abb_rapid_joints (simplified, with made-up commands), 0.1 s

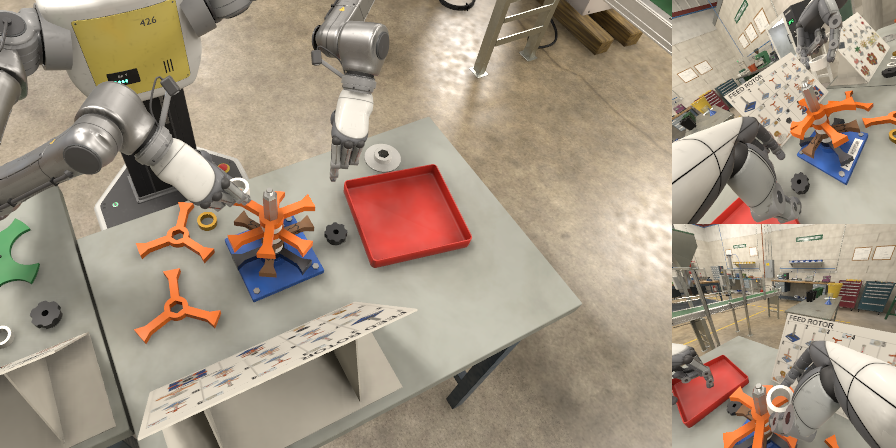R joints 79 40 -37 90 -105 76 -120, 631 46 259, -12 53 -84, 98 22 0, 21, tips 14 23 134, 16 73 135, 7 49 68, -11 47 60. L joints 116 92 -111 129 91 -34 36, 583 264 174, 2 -17 -99, -87 47 -10, 38, tips 12 -14 134, 16 -88 136, 7 -47 80, -11 -43 71. Torso joints 551. Base. Camera 1185 -99 997, -47 30 -83, 46 89 6
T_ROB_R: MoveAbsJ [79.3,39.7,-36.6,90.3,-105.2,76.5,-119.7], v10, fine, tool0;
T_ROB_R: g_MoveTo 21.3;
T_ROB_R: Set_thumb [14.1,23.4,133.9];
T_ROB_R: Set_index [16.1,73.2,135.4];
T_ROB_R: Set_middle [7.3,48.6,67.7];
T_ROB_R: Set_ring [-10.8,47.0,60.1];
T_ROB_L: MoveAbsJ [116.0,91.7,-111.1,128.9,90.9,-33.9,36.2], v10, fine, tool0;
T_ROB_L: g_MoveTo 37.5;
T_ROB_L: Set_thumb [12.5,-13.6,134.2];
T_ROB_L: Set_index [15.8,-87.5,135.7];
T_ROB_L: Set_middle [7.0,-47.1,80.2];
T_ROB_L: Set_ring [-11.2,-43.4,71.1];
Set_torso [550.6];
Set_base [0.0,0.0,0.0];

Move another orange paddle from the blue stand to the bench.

T_ROB_R: MoveAbsJ [73.0,45.2,-35.8,97.3,-105.6,74.8,-118.3], v300, fine, tool0;
T_ROB_R: g_MoveTo 5.9;
T_ROB_R: Set_thumb [15.1,45.4,128.8];
T_ROB_R: Set_index [19.5,50.7,128.5];
T_ROB_R: Set_middle [7.3,48.2,67.4];
T_ROB_R: Set_ring [-10.8,47.1,60.1];
T_ROB_L: MoveAbsJ [115.4,87.9,-111.2,128.6,83.8,-32.3,53.4], v200, fine, tool0;
T_ROB_L: Set_thumb [12.8,-13.6,134.2];
T_ROB_L: Set_middle [7.0,-47.1,80.3];
T_ROB_L: Set_ring [-11.2,-43.5,71.2];
Set_torso [554.6];
Set_base [-0.1,0.1,0.0];
